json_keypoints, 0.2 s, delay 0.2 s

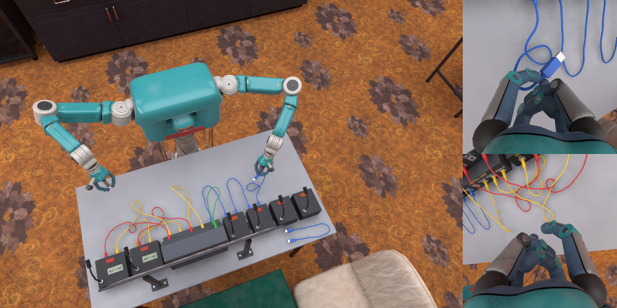R 357 -412 291, 38 18 -91, -83 -38 -42, 0, tips 0 18 95, 11 0 123, 0 -16 67, -12 0 123. L 440 312 97, 30 -42 -86, 48 -71 51, 0, tips 0 -18 95, 8 0 121, 0 16 67, -7 0 121. Base. Camera 1049 -81 1659, -44 16 -88, 33 94 1
{"right": {"points": [312.2, -432.7, 399.9, 365.6, -407.8, 294.9, 349.1, -415.4, 286.6], "thumb": [0.0, 18.1, 95.4], "index": [11.4, 0.0, 123.1], "middle": [0.0, -15.9, 66.8], "ring": [-12.1, 0.0, 122.7]}, "left": {"points": [405.1, 361.9, 199.8, 445.2, 304.6, 101.8, 435.7, 318.9, 91.6], "thumb": [0.0, -18.1, 95.5], "index": [7.7, 0.0, 121.3], "middle": [0.0, 15.9, 66.8], "ring": [-7.1, 0.0, 120.9]}, "base": [0.0, 0.0, 0.000]}

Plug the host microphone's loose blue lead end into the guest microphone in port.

{"right": {"points": [312.4, -432.7, 399.8, 365.9, -407.8, 294.8, 349.4, -415.4, 286.5], "thumb": [0.0, 23.4, 85.4], "index": [11.3, 0.0, 123.1], "middle": [0.0, -15.9, 75.4], "ring": [-11.5, 0.0, 122.0]}, "left": {"points": [406.4, 349.8, 186.9, 472.2, 322.9, 89.6, 456.5, 329.7, 79.2], "thumb": [0.0, -23.1, 85.4], "index": [-2.8, 0.0, 115.0], "middle": [0.0, 15.8, 75.0], "ring": [1.9, 0.0, 116.0]}, "base": [0.2, 0.0, 0.000]}
